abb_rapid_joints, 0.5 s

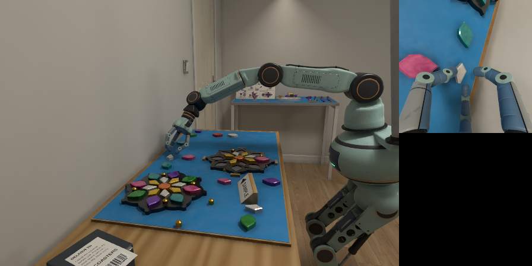R joints -3 67 40 45 49 -21, 755 170 56, 34 55 -76, 94 -14 32, 36, tips 0 -26 147, 22 13 147, -23 13 146. Torso joints 260. Base. Camera 359 1228 433, 24 -94 -26, -97 -24 -3
MoveAbsJ [-2.6,66.5,40.4,45.0,48.8,-21.4], vmax, fine, tool0;
g_MoveTo 36.3;
Set_thumb [0.0,-26.2,146.8];
Set_index [22.4,12.9,146.5];
Set_middle [-22.9,13.4,146.5];
Set_torso [260.0];
Set_base [0.0,0.0,0.0];

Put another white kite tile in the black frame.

MoveAbsJ [-3.6,69.5,36.2,43.7,48.1,-18.1], vmax, fine, tool0;
g_MoveTo 40.5;
Set_thumb [0.0,-28.1,146.8];
Set_index [24.4,13.9,146.5];
Set_middle [-24.9,14.4,146.5];
Set_base [0.1,0.0,0.0];
